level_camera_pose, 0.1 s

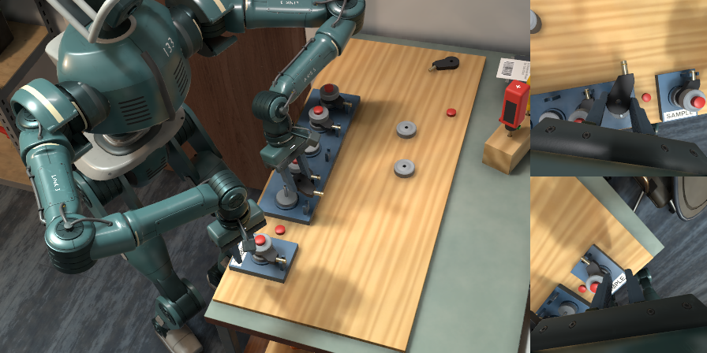R -205 1270 889, 1 100 -1, -82 0 -58, 24. L -83 1273 1081, 20 97 -17, -68 1 -73, 38. Base. Camera 1390, -9 75 65, 99 12 0
R449817472501600499418500442024 L479818520520597483432501427038 B500500500

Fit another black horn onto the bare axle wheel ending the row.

L476818518519597482430500429029
